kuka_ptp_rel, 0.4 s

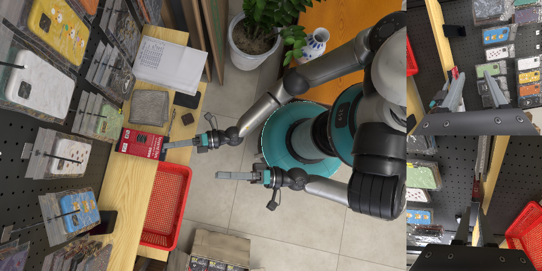R joints 29 -6 -65 55 -86 -38 26, 536 159 19, 93 36 0, 0 0 -100, 17. L joints -40 4 -2 139 110 15 155, 347 217 146, 98 17 6, -5 -9 100, 45. Torso joints 17. Camera 391 213 1002, 3 -12 -99, -98 -22 -1

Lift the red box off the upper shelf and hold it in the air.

R: PTP_REL {A1 -1.15, A2 7.52, A3 0.69, A4 15.23, A5 4.06, A6 6.05, A7 -6.30}
R: GRIP(0.2)
L: PTP_REL {A1 2.28, A2 2.01, A3 -0.42, A4 -0.77, A5 3.59, A6 2.14, A7 -2.46}
